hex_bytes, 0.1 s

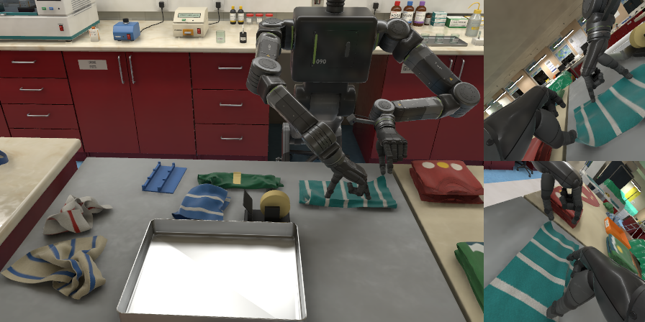R 308 694 980, 0 100 0, 100 0 -5, 72, tips 15 -12 123, 15 106 124, 7 44 74, -10 41 66, -22 39 59. L 434 651 1053, -3 82 -57, 4 57 82, 33, tips 15 -13 124, 15 -80 126, 6 -44 74, -10 -41 66, -22 -39 59. Base. Camera 1520, 0 51 86, 100 0 0

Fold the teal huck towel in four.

8047FE80F800800800408800800800800800800800800800800800800800800800800800800800800800A72800800800800800800800800800800800800800800800800800800
